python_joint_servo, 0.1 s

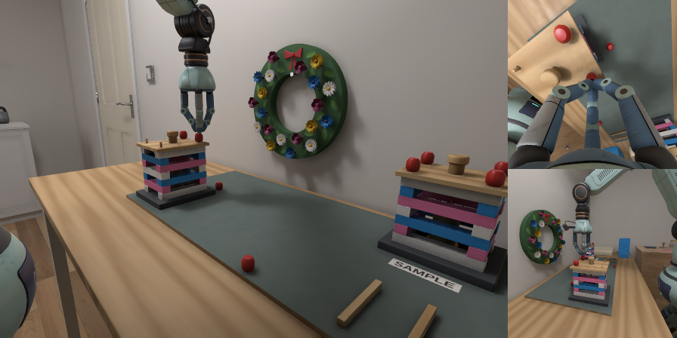R joints -14 19 100 -2 53 74, 463 121 202, 1 1 -100, 52 -85 0, 0, tips 0 -7 148, 8 5 148, -7 5 148. Torso joints 268. Base. Camera 53 -525 283, 67 70 -25, 73 -69 1
arm.servo_j([-0.251, 0.331, 1.740, -0.035, 0.924, 1.291])
arm.gripper.move(0.000)
arm.move_thumb(0.000, -0.007, 0.148)
arm.move_index(0.008, 0.005, 0.148)
arm.move_middle(-0.007, 0.005, 0.148)
torso.move(0.268)
base.move(0.000, 0.000, 0.000)

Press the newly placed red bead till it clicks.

arm.servo_j([-0.251, 0.338, 1.744, -0.036, 0.913, 1.292])
arm.move_thumb(0.000, -0.001, 0.145)
arm.move_index(0.002, 0.001, 0.144)
arm.move_middle(-0.001, 0.001, 0.144)
